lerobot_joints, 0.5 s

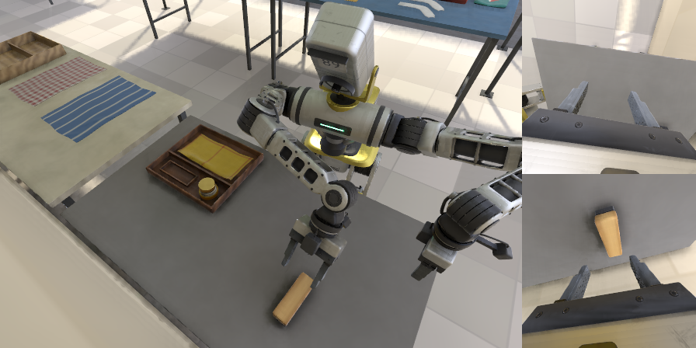R joints 117 -11 -108 64 -91 79 -93, 547 88 118, 56 -12 -82, 21 98 0, 72. L joints 141 62 -125 103 -66 97 113, 399 331 132, 0 0 -100, 98 -21 0, 73. Torso joints 235. Base. Camera 800 154 771, -55 -34 -76, -48 88 -4
{"right_j1.pos": 117.3, "right_j2.pos": -10.8, "right_j3.pos": -108.1, "right_j4.pos": 64.5, "right_j5.pos": -91.0, "right_j6.pos": 78.6, "right_j7.pos": -93.3, "right_grip.pos": 65, "left_j1.pos": 141.3, "left_j2.pos": 62.4, "left_j3.pos": -125.5, "left_j4.pos": 102.9, "left_j5.pos": -66.3, "left_j6.pos": 96.6, "left_j7.pos": 112.6, "left_grip.pos": 66, "t1.pos": 234.6, "forward.pos": 0.0, "left.pos": 0.0, "turn_left.pos": 0.0}

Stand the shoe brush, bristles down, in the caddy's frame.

{"right_j1.pos": 117.4, "right_j2.pos": -10.4, "right_j3.pos": -108.1, "right_j4.pos": 64.9, "right_j5.pos": -91.0, "right_j6.pos": 78.5, "right_j7.pos": -93.3, "right_grip.pos": 65, "left_j1.pos": 141.1, "left_j2.pos": 61.9, "left_j3.pos": -125.4, "left_j4.pos": 102.6, "left_j5.pos": -66.2, "left_j6.pos": 96.5, "left_j7.pos": 112.7, "left_grip.pos": 66, "t1.pos": 234.6, "forward.pos": 2.2, "left.pos": 0.0, "turn_left.pos": 1.1}
